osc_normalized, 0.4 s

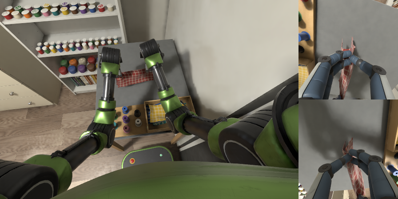R 628 -109 145, 1 -1 -100, -99 12 -1, 0, tips 0 0 143, 12 10 146, -12 11 145. L 617 81 142, 0 0 -100, 99 11 0, 0, tips 0 12 141, 12 -1 142, -12 2 144. Base. Camera 96 -11 808, 43 -8 -90, -18 -98 0

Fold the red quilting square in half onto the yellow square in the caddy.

[-0.118, -0.269, 0.028, -0.001, -0.022, -0.083, 1.00, 0.000, 0.000, 0.000, 0.000, 0.000, 0.000, 0.000, 0.000, 0.000, -0.099, -0.277, 0.026, -0.004, -0.024, -0.029, 1.00, 0.000, 0.000, 0.000, 0.000, 0.000, 0.000, 0.000, 0.000, 0.000, 0.000, 0.000, 0.000]
